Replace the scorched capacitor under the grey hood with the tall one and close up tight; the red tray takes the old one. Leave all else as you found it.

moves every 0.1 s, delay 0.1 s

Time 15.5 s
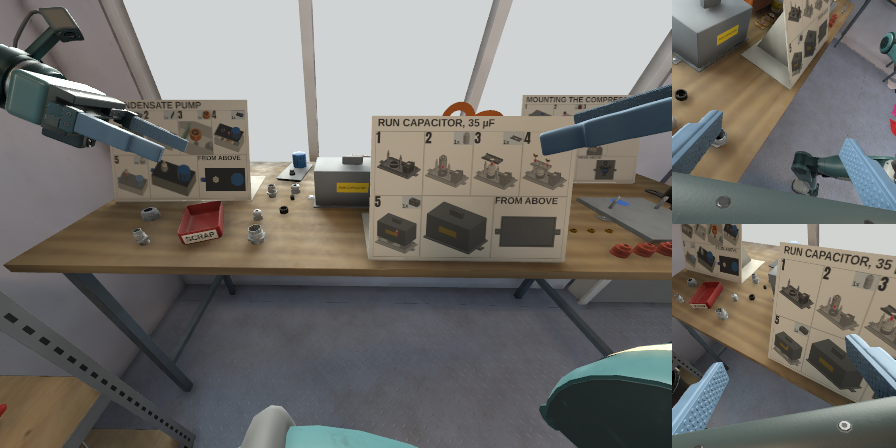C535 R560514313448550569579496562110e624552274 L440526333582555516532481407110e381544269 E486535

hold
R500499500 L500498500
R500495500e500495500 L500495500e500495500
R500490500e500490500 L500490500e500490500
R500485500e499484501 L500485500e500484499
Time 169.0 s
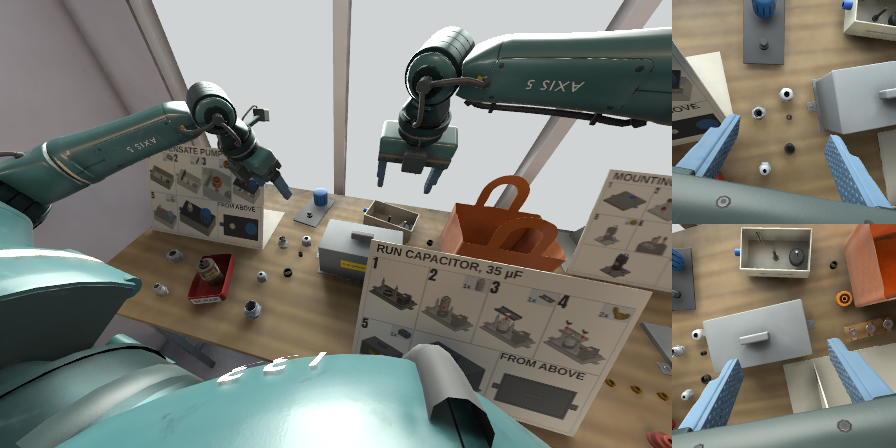C544 R533564345508595530597500475079e585509278 L462580362522593530580500440080e388544306 E521544

hold
hold
hold
hold
hold
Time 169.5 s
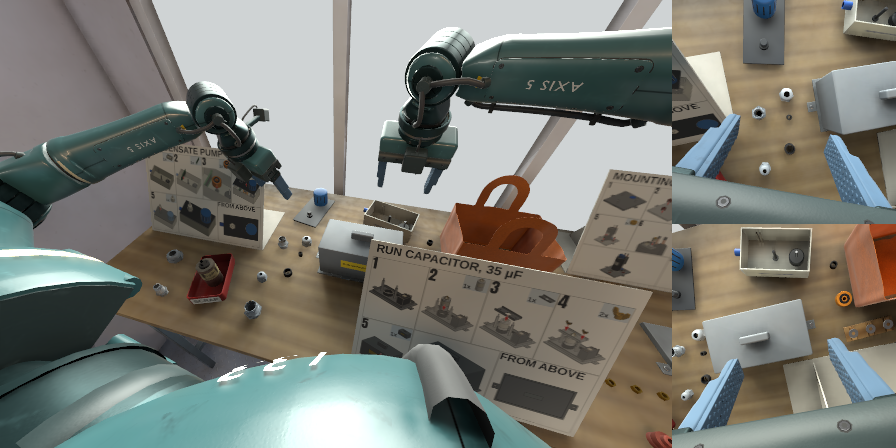C544 R533564345508595530597500475079e585509278 L462580362522593530580500440080e388544306 E521544

done
